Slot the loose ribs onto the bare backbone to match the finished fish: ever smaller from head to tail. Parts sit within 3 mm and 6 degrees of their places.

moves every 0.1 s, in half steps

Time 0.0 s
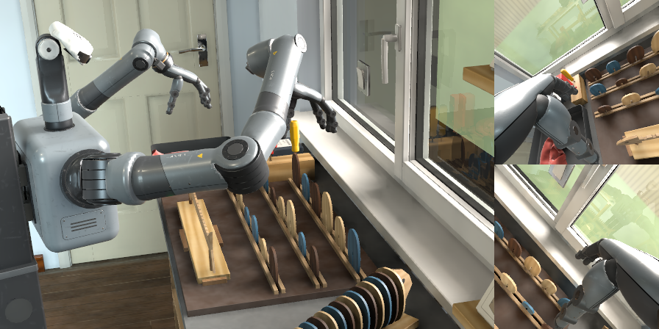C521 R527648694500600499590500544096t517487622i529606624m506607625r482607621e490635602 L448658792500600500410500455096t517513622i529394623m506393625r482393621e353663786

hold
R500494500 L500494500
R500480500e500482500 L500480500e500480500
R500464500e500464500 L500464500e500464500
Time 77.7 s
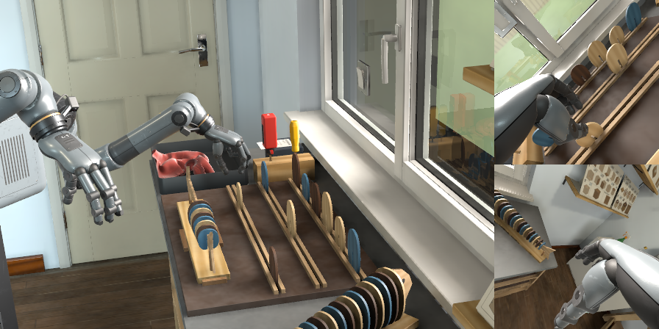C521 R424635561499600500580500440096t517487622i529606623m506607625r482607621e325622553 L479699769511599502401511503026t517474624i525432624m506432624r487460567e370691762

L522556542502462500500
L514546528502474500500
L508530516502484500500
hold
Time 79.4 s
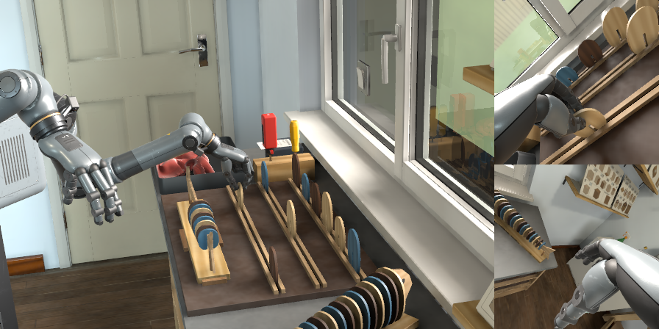C521 R424636561499600500580500440096t517487622i529606623m506607625r482607621e325622553 L482713775510599505402511486006t517463624i525441625m506441624r487460567e370695755

L500486500t500497500i500505500m500504500
L498468498t500498499i500501500m500501500
L496440494500504500500t502484494i499507497m500506497r500500499
L492418486500512500500t504470486i499513494m500512493r500500497
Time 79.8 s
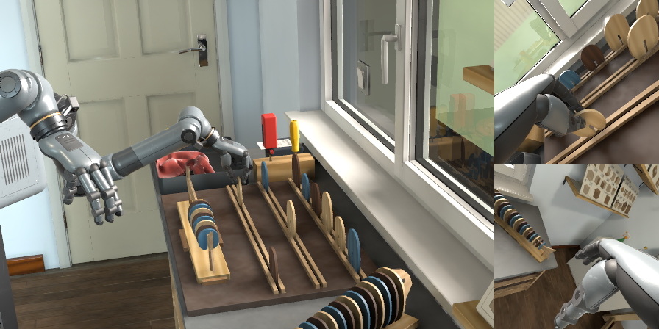C521 R424636561499600500580500440096t517487622i529606623m506607625r482607621e325622553 L481705774510599505401511487002t517462624i524443625m506444625r487460567e371694757

L484406472500526500500t506462479i498519491m500517490
L476406458500538500500r500500497
L472422448500548500500i498520491m500517490r500500497
L470444442498554500500r500500497
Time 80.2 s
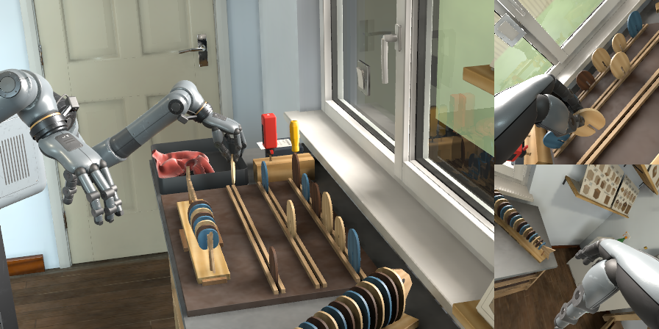C521 R424635561499600500580500440096t517487622i529606623m506607625r482607621e325622553 L477686765511599502401511513000t516460623i524443625m506444624r487460563e373688764

L468470440498556498500r500500497
L468490438498556498500
L468498438498554500500r500499497
L468500440498556500500
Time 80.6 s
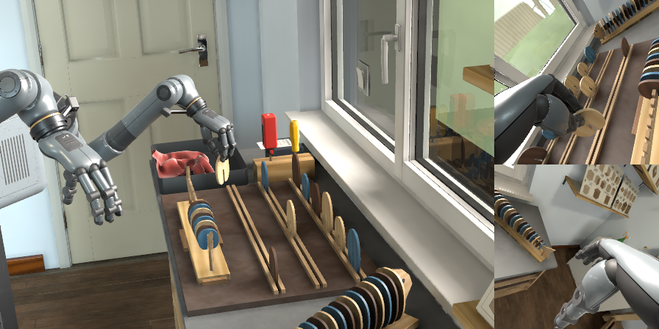C521 R424635561499600500580500440096t517487622i529606623m506607625r482607621e325622553 L470682752512599497415512552000t516460623i524443625m506444624r487459560e372687766

L468500438498556500500
L470500438498556500500r500499498
L470500438498556500500
L470500438498556500500
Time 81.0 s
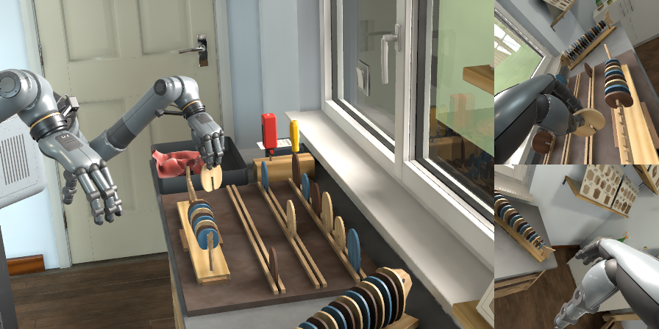C521 R424635561499600500580500440096t517487622i529606623m506607625r482607621e325622553 L463683738509599492444512582000t516460623i524443625m506444624r487458557e374686767

L470500440498554500500
L472502444498550502500
L478504454498540502500e516486510
L486506466498530500500e506478520
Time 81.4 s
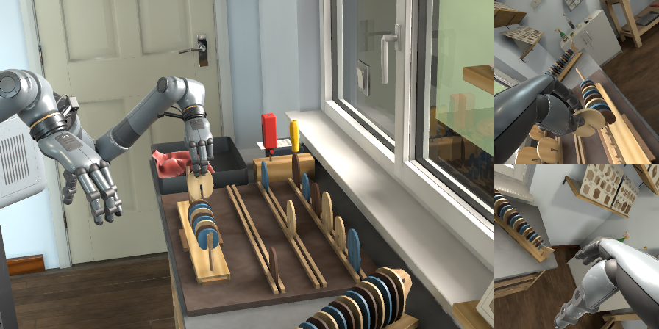C521 R424636561499600500580500440096t517487622i529606623m506607625r482607621e325622553 L457683726505599489476512596000t516460623i524443625m506444624r487458556e378684768

L490510482498518500500e500484514
L496510492
L498506498498502500500
L500502500
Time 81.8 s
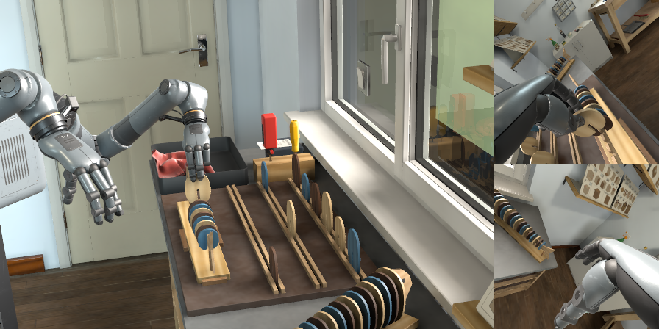C521 R424635561499600500580500440096t517487622i529606623m506607625r482607621e325622553 L456685723504599487485513598000t516460623i524443625m506444624r487458556e378682769

hold
hold
L500502500498498504500
L500508502498498506500
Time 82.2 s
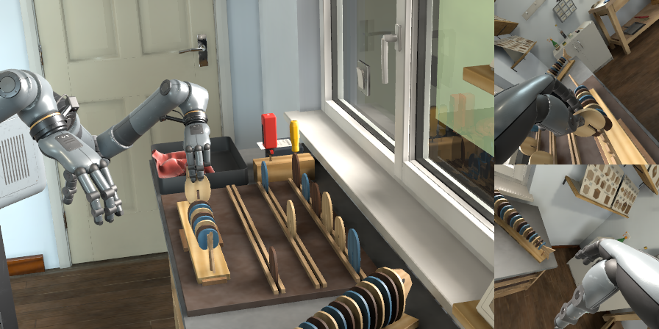C521 R424635561499600500580500440096t517487622i529606623m506607625r482607621e325622553 L456685723503599487484514598000t516460623i524443625m506444624r487458556e378682769

L502520502
L502532500
L500542500
L498546500
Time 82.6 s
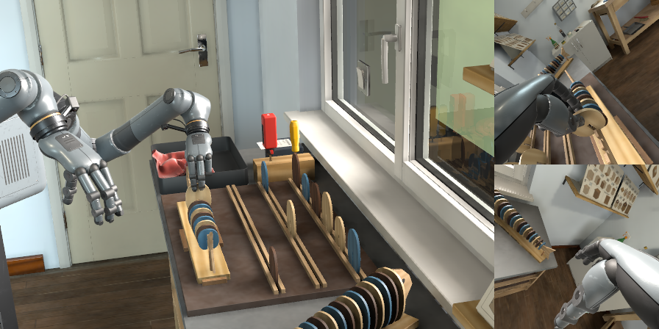C521 R424636561499600500580500440096t517487622i529606623m506607625r482607621e325622553 L456692723502599486484514598000t516460623i524443625m506444624r487458556e376684768

L500538500
L500526500
L500516500
hold
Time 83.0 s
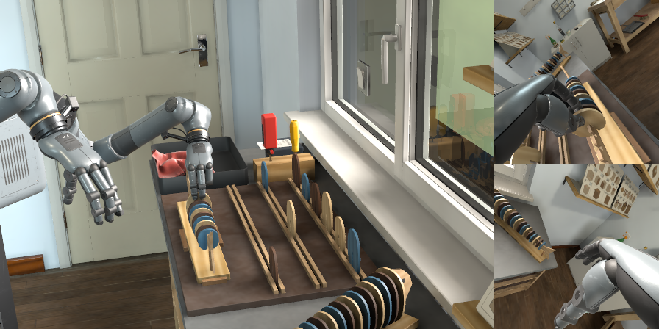C521 R424635561499600500580500440096t517487622i529606623m506607625r482607621e325622553 L456698724502599486484514598000t516460623i524443625m506444624r487458556e374685767

hold
hold
L500502500498500500500t503481493i499511496m500509496
Lt500499500i500501500m500501500
L500502500t500501500i500499500m500499500
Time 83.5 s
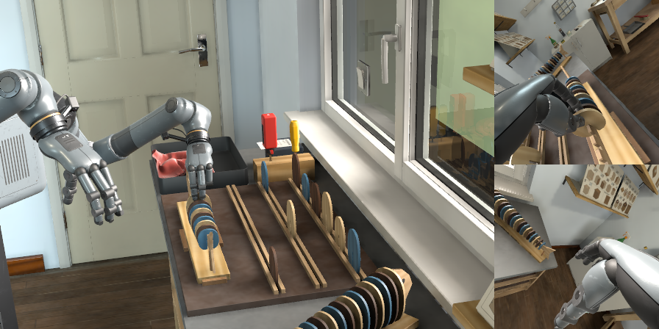C521 R424635561499600500580500440096t517487622i529606623m506607625r482607621e325622553 L456699724502599486484514598001t516461623i524443625m506444624r487458556e374685767

Lt500501500i500498500m500498500
L500498500t500501499i500498499m500498499
L500496502t500502499i500497499m500498499
L500492504t500503499i500497500m500497500
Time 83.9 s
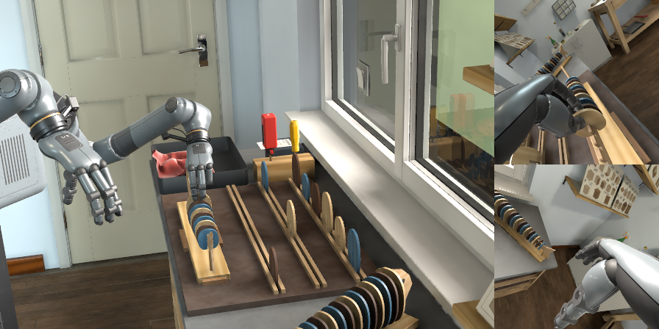C521 R424636561499600500580500440096t517487622i529606623m506607625r482607621e325622553 L456698724502599486484515598006t516463623i525440624m506441624r487458556e374685767

L498490504
L498492502t500503500i500500501m500499500r500501504
Lt500502501r500502506
Li500501500r500502508
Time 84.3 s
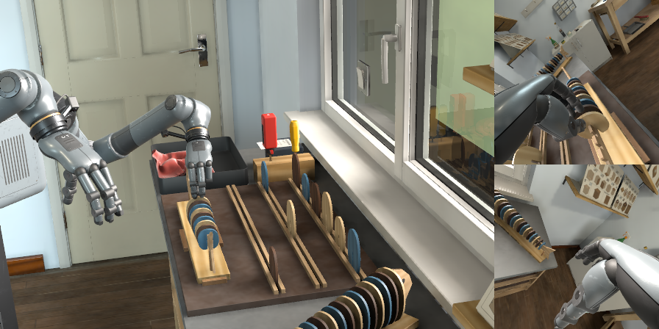C521 R424635561499600500580500440096t517487622i529606623m506607625r482607621e325622553 L456697724502599486484515598011t516466623i525439625m506439624r487459560e374685767

Lm500500501
Lt501503501i500497500m500497501r500500504
L500492500t501508500i501493500m500493501
L500484500m500493500
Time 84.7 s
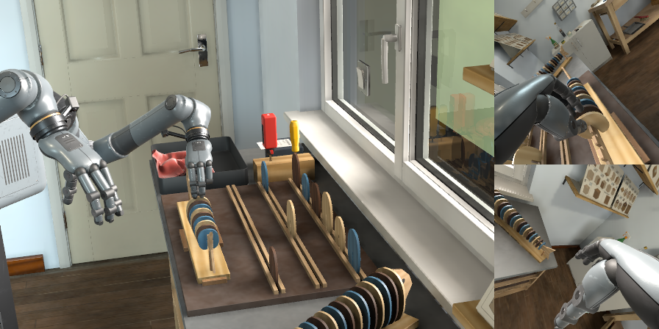C521 R424636561499600500580500440096t517487622i529606623m506607625r482607621e325622553 L456696724502599486484515598016t517469624i525437625m506437625r487460566e374685767

L502480502r500500501
L508484506500496500500
L522492518502486500500
L540498532502476500500
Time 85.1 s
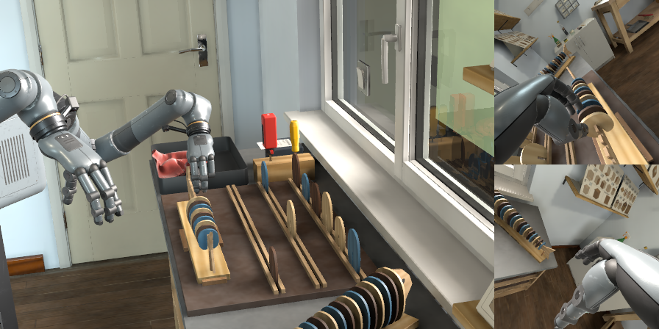C521 R424636561499600500580500440096t517487622i529606623m506607625r482607621e325622553 L458693726502599486479514597026t517475623i525432625m506432625r487460567e376684768

L562500550500462500500
L578500563502452500500
L586500569502448500500
L590500571502446500500
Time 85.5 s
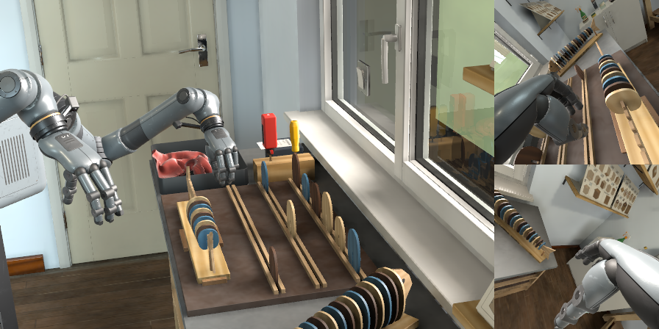C521 R424635561499600500580500440096t517487622i529606623m506607625r482607621e325622553 L472693737505599488453513587026t517475623i525432625m506432625r487460567e381683768

L592500571504444500500
L592498571504444498500
L590498571504444498500
L590500571504444498500
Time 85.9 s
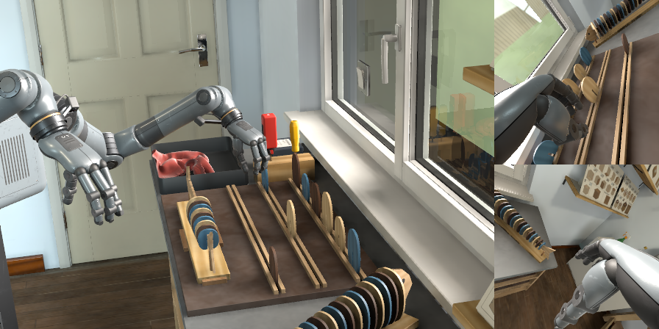C521 R424635561500600500580500440096t517487622i529606623m506607625r482607621e325622553 L494693755509599494419511557026t517475623i525432625m506432625r487460567e390680768

L592502573504444498500
L592506571504444500500
L594518571504444500500
L592532569504444498500
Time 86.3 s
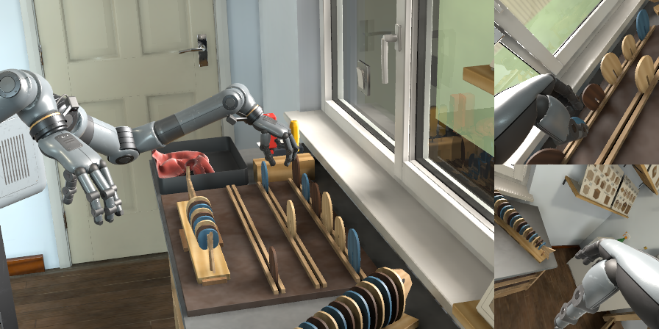C521 R424635561500600500580500440096t517487622i529606623m506607625r482607621e325622553 L514695771510599500402510520026t517475623i525432625m506432625r487460567e403675766

L582548561504450498500
L568554552504458498500
L546544536504470498500
L528530520504482498500
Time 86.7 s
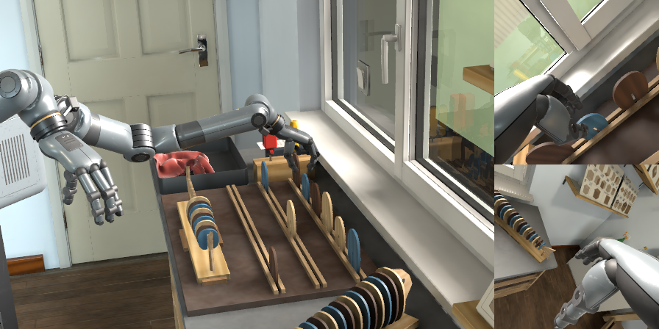C521 R424636561499600500580500440096t517487622i529606623m506607625r482607621e325622553 L529705783509599505401510489026t517475623i525432625m506432625r487460567e415672759

L512514510
hold
L500500500500500498500
L500500500
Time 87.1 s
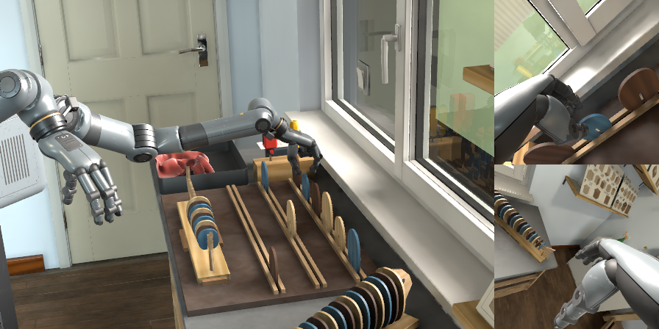C521 R424635561499600500580500440096t517487622i529606623m506607625r482607621e325622553 L531707784510599506402511486026t517475623i525432625m506432625r487460567e416672757

L500502500t500497500i500504500m500503500
L500510500t500495500i499506500m500505500
L498520500498500500500i499506500m500505500
L500524500t500496500i499506500m500505500
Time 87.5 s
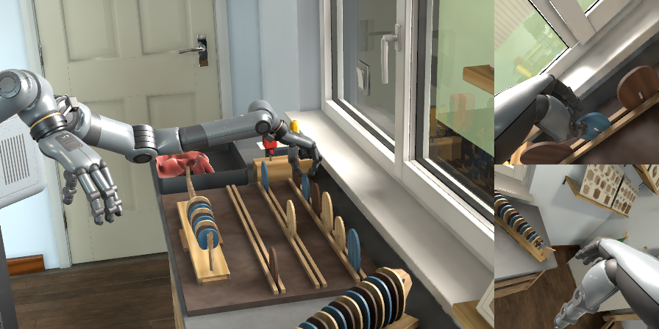C521 R424636561499600500580500440096t517487622i529606623m506607625r482607621e325622553 L531708784510599506402511486019t517472623i525436625m506435625r487460567e416673757

L500522500t500496500i499506500m500505500
L500512498i499507500m500505500
Lt500496500i499507499m500505500
Lt500496500i499506499m500505500
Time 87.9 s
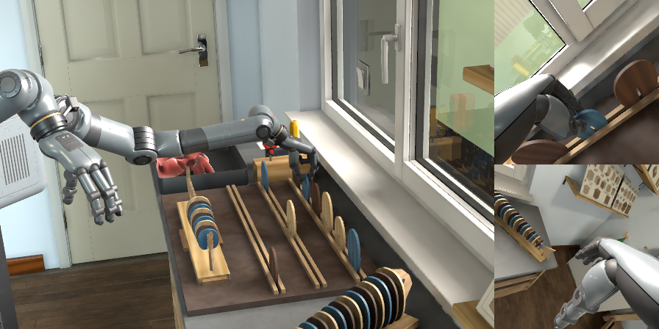C521 R424636561499600500580500440096t517487622i529606623m506607625r482607621e325622553 L531712784510599505402511486008t517467623i524444625m506441625r487460567e416673756

Lt500496500m500505500
Lt500501500i500501500m500505500
L500498502t500493498i500505498m500503498
L500486502t502478492i499512495m500508495r500500498
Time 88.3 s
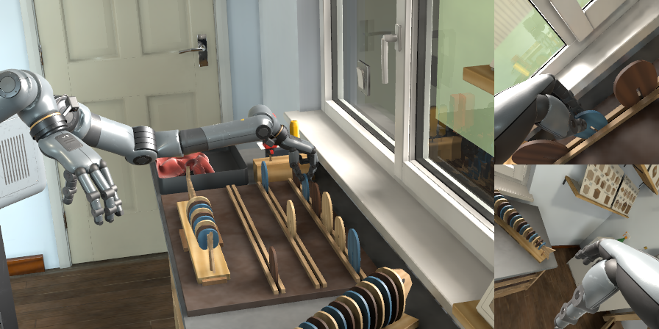C521 R424636561499600500580500440096t517487622i529606623m506607625r482607621e325622553 L531712784511599505402511486003t517467624i524446625m506447625r487460567e416673756

L500468500t505464483i499518491m500514491r500500497
L496440498500502500500t506463480i498520490m500515490
L490418494500504500500t506463481i498521490m500516491r500500497
L474404484500514500500t506464481r500500497
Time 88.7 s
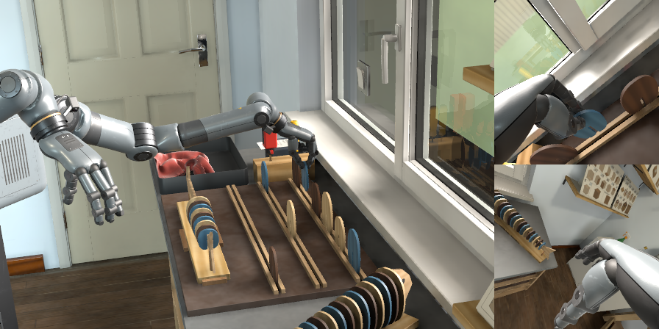C521 R424636561499600500580500440096t517487622i529606623m506607625r482607621e325622553 L530700784511599505401511487000t517463623i524447625m506447623r487460563e416671759

L456402470500526500500i498522489m500516491
L436414456500538500500r500500497
L420432445498548500500
L410460437498554500500
